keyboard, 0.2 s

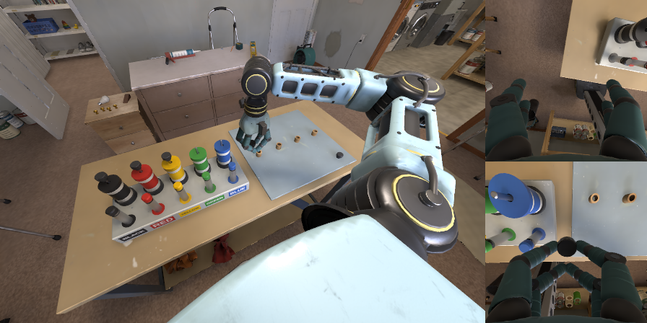R 36 389 369, 2 100 0, 90 -2 43, 21, tips 18 -17 131, 19 20 131, -19 5 127, -19 -6 127. L -520 268 32, 0 100 0, 81 0 58, 112, tips 19 66 131, 19 -66 131, -19 -66 131, -19 66 131. Base. Head -35 52. Camera 592, 0 79 62, 100 0 0

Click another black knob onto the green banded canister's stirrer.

R> a44 r12 s6 x15
